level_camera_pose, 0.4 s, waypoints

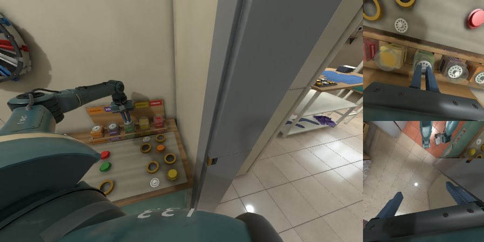R 354 101 86, 0 100 0, -88 0 48, 110. L -323 465 561, -1 100 0, -97 -1 -24, 11. Base. Head 29 40. Camera 1392, 0 64 76, 100 0 0
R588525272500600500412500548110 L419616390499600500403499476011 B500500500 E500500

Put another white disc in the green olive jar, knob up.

L420619390499600499403499476000
